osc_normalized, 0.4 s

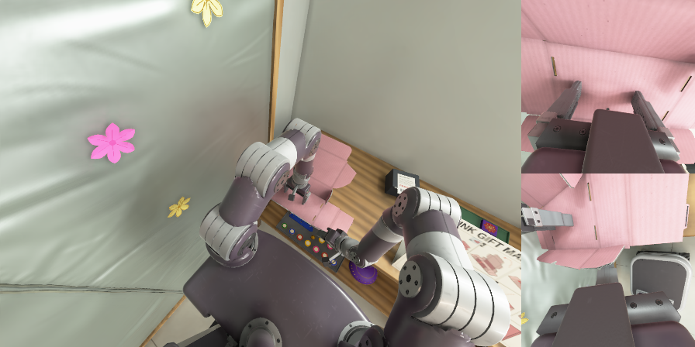R 345 1 803, 21 57 -80, 10 -82 -56, 0. L 443 190 775, 0 0 -100, 0 -100 0, 94. Base. Head 39 56. Camera -3 44 1629, 43 35 -83, 63 -78 0

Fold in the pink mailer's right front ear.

[0.291, 0.121, 0.093, 0.082, 0.157, 0.080, 1.00, 0.001, -0.002, 0.000, 0.000, 0.000, 0.000, -1.00, 0.000, 0.000, 0.000, 0.000, 0.000]
